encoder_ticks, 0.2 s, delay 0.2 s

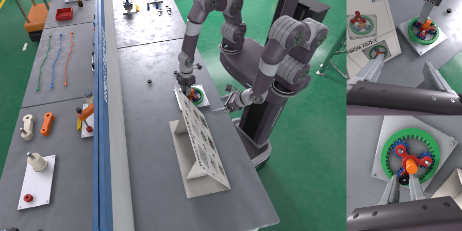R joints -4 20 33 111 0 15 -10, 371 -167 66, 1 0 -100, -24 97 0, 25. L joints 0 -3 59 123 118 45 1, 315 49 113, 33 -62 -71, -88 -47 0, 90. Torso joints 701. Base. Camera 872 593 974, -30 -56 -77, -85 52 -4
2003,2273,2429,3313,2052,2217,1930,25,2046,2016,2722,3450,3390,2558,2056,90,701,0,0,2048

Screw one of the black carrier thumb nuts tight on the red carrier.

2005,2275,2426,3311,2058,2220,2486,18,2044,2015,2722,3450,3392,2557,2056,90,701,0,0,2048
